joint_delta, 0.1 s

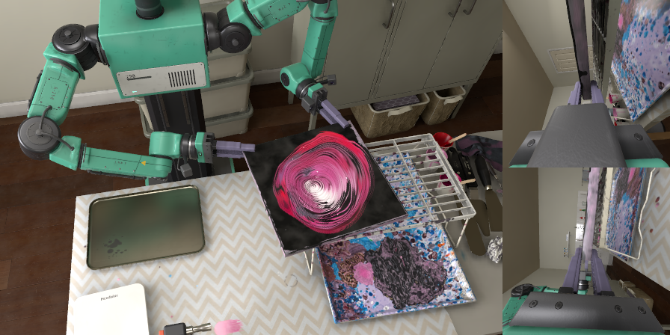R joints 75 27 -113 107 -84 -26 64, 342 200 175, 26 97 -1, -1 -1 -100, 17. L joints 4 123 -92 128 -69 -90 84, 305 458 175, 93 37 -1, -1 0 -100, 17. Torso joints 676. Camera 1003 90 1038, -57 10 -81, 17 98 -1

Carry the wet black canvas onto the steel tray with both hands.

R523588471558454482529483 L502470516548487485425484
